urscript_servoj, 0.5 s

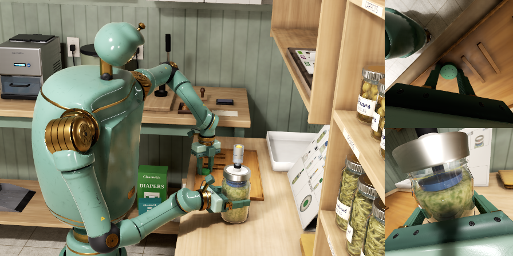R joints 23 5 -56 95 -26 -25 -127, 488 128 79, 75 65 -10, 66 -75 0, 98. L joints 75 90 -100 125 90 -74 18, 306 404 19, 0 -2 -100, 68 73 -2, 39. Torso joints 305. Base. Camera 710 -1368 901, -23 90 -36, 96 26 3
servoj([0.4032, 0.0877, -0.9713, 1.6513, -0.4537, -0.4313, -2.2144]) # right
rq_move(29) # right
servoj([1.3029, 1.5629, -1.7450, 2.1890, 1.5753, -1.2887, 0.3216]) # left
rq_move(163) # left
set_torso([0.305])
set_base([0.000, 0.000, 0.0000])

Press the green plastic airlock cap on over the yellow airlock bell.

servoj([0.4034, 0.0875, -0.9714, 1.6521, -0.4550, -0.4311, -2.2152]) # right
rq_move(52) # right
servoj([1.3728, 1.5416, -1.6453, 2.2697, 1.7176, -1.4833, 0.4586]) # left
rq_move(187) # left
